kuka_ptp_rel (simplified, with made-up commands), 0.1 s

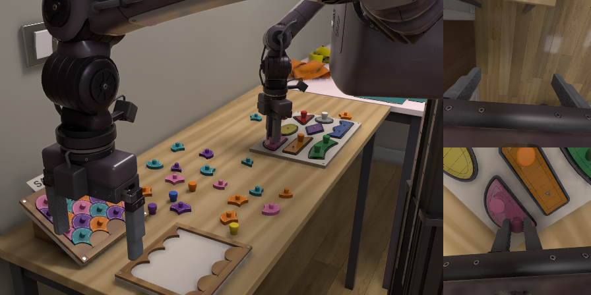R joints 75 99 -122 116 -46 -16 66, 235 -432 42, 0 0 -100, -55 83 0, 19. L joints 128 63 -142 97 -71 14 -173, 464 408 235, 0 0 -100, -93 36 0, 110. Torso joints 842. Base. Camera 251 950 609, 9 -91 -40, -99 -10 1

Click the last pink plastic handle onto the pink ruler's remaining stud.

R: PTP_REL {A1 -0.15, A2 -0.18, A3 -0.17, A4 -0.17, A5 0.34, A6 0.00, A7 -0.05}
R: GRIP(0.0)
